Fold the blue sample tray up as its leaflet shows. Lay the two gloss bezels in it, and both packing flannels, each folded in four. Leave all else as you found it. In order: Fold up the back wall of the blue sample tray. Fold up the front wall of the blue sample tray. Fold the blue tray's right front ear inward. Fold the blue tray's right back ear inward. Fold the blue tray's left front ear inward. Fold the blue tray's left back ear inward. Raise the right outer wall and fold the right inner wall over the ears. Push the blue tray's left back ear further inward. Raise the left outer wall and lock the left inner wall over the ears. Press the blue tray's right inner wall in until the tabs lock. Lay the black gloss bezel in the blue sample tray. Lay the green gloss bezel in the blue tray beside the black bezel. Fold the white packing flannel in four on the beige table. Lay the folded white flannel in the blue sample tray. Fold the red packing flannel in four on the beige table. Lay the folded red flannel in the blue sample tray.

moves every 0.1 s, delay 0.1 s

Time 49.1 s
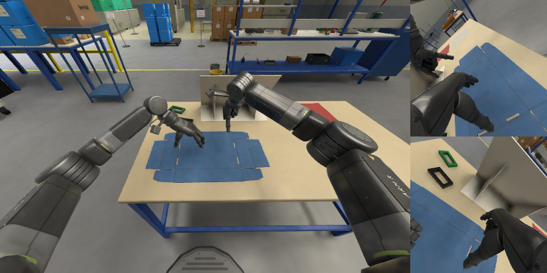C544 R524604376501598483497517598072t515488623i515606624m506544575r490540566l479539559e581564306 L480616352500600500400500497096t515512623i521394624m504394625r487393622l472396602e410583295 E500539

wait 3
L500498498
hold
L500498498
hold
hold
R499501503t500503501i500497501 L500501499
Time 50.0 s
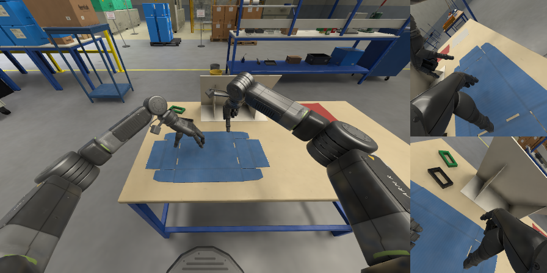C544 R524604376501598483497517598072t515488623i515606624m506544575r490540566l479539559e581564306 L481616352500600500400500497096t515512623i521394624m504394625r487393622l472396602e410583295 E500539

R497505508t500506502i500494502m500500499 L500504499
R495508512t500520504i500480504m500500497r500500497l500500498 L500507499
R495510514t500503501i500498501m501500500r500500499l500500501 L500507499
R495510514t500503499i500499499m500500501r500500501 L500507499
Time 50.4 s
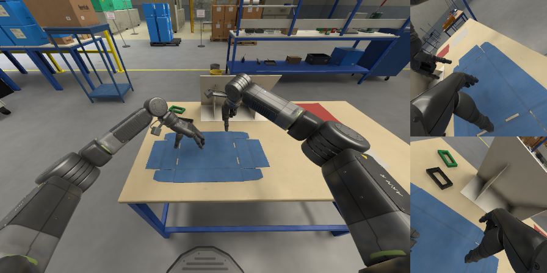C544 R522606380501598482497518598053t515500626i515592627m506544573r490540565l479540558e578565306 L480618352500600500400500497096t515512623i521394624m504394625r487393622l472396602e410584294 E500539

R496512514t500503498i500500498 L500507499
R495512513t500507497i500494499 L501507499
R495513513t500507494i500496498 L501506499
R496513512t500509488i500493490 L500506499
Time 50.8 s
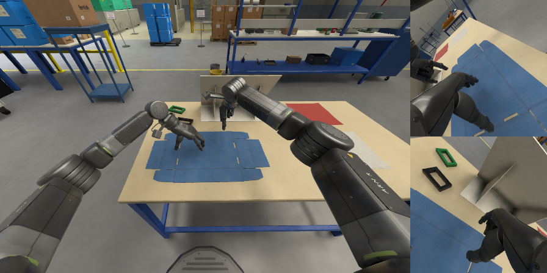C544 R520611385501598482497518598048t515504624i515590626m506544574r490540566l479539560e571566308 L481621352500600500400500497096t515512623i521394624m504394625r487393622l472396602e410586294 E500539

R496515511t500510485i500489483 L500507499
R497516509t501510488i501490484 L500507499
R497516508t500505493i500497492 L501507499
R498516506t500503498i500497498 L500506499
